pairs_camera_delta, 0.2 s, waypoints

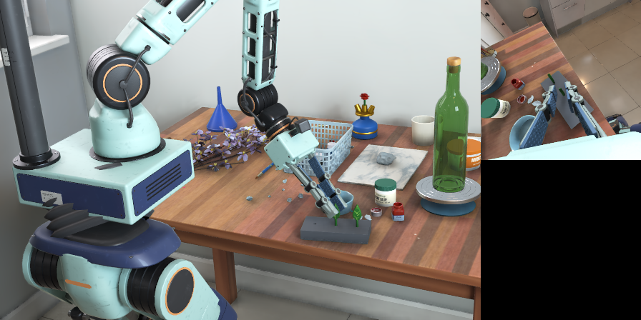R 195 94 1510, 56 81 -15, -66 33 -68, 21. Base. Camera 745, -7 -92 -38

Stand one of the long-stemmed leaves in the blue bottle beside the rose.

position x=+0 y=+0 z=+0 grip=-21 | base forward=+0 left=+0 turn_left=+0.0
